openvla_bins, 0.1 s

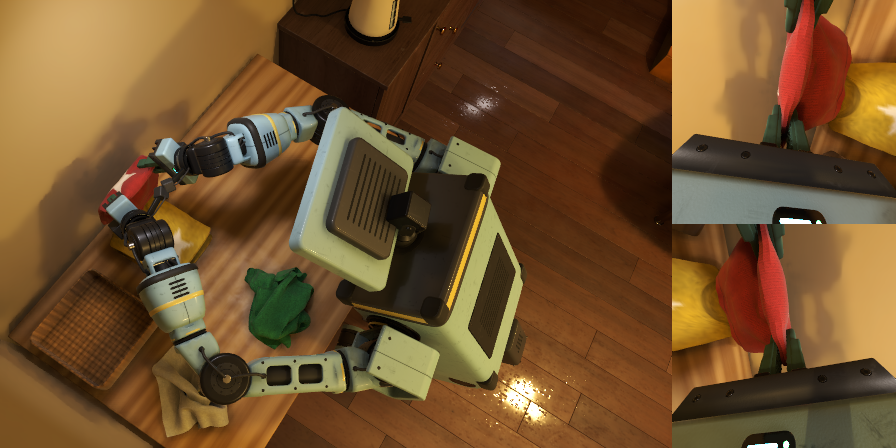R -443 -135 1259, -87 4 49, -43 -52 -73, 8. L -497 -49 1221, -62 -39 68, 38 62 69, 8. Base. Camera 1412, 10 -37 -92

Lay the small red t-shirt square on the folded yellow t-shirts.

124 131 129 128 128 128 10 124 131 129 128 128 128 14 128 128 128
